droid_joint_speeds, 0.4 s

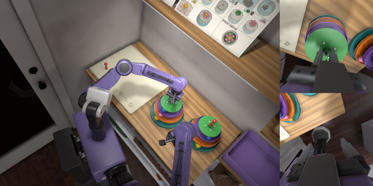R joints 152 52 68 109 2 -133 104, 371 -207 366, 0 0 -100, 0 -100 0, 94. L joints 126 15 49 72 -20 -91 99, 586 106 184, 1 0 -100, 54 -84 1, 24. Torso joints 741. Base. Camera 5 -383 1367, 29 45 -84, 90 -43 8

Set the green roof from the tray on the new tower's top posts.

[0.00, 0.00, 0.00, 0.00, 0.00, 0.00, 0.00, 0.00, -0.01, -0.01, 0.00, 0.00, 0.00, 0.01, 0.00, 1.00, 0.000, 0.000, 0.000, 0.000]
